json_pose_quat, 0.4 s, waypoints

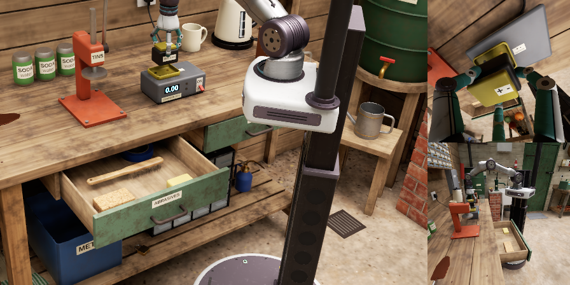R 439 -296 1032, -1 0 -100, -97 23 1, 57, tips 0 -37 123, 29 17 122, -31 18 123. Camera 75 1545 1865, 8 -84 -54, -99 -15 8
{"arm": {"position": [0.439, -0.296, 1.032], "rotation": [0.001, 0.619, -0.786, -0.003], "gripper": 0.057, "thumb": [0.000, -0.037, 0.123], "index": [0.029, 0.017, 0.122], "middle": [-0.031, 0.018, 0.123]}}

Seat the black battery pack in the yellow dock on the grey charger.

{"arm": {"position": [0.440, -0.295, 1.008], "rotation": [0.001, 0.626, -0.780, -0.002], "gripper": 0.043, "thumb": [0.000, -0.009, 0.114], "index": [0.000, -0.001, 0.108], "middle": [0.001, -0.007, 0.105]}}
